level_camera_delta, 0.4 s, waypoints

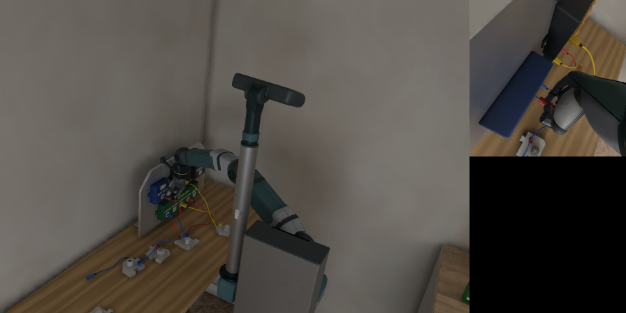R -186 1031 1677, -44 81 -39, 42 57 70, 0, tips 15 35 105, 18 56 108, 6 45 63. Base. Camera 2020, 5 42 91, 99 -11 0

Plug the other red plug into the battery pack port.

R494500502499501500500t502511495i502488494m500500500 B500500500
